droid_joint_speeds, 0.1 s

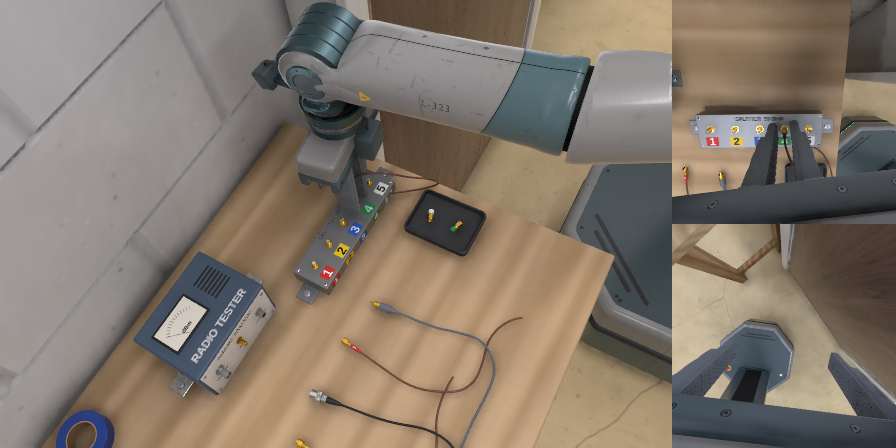R joints 142 19 -145 136 114 -39 81, 416 -151 1090, 0 0 -100, 0 -100 0, 128. L joints 76 4 -76 44 71 -88 2, 774 47 919, 0 -1 -100, -60 -80 1, 18. Torso joints 785. Camera 807 448 1562, 0 -50 -87, -96 24 -14

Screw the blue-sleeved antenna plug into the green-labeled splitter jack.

[0.00, 0.00, 0.00, 0.00, 0.00, 0.00, 0.00, 0.00, -0.07, -0.05, 0.25, -0.12, -0.15, -0.08, 1.98, 0.89, 0.000]
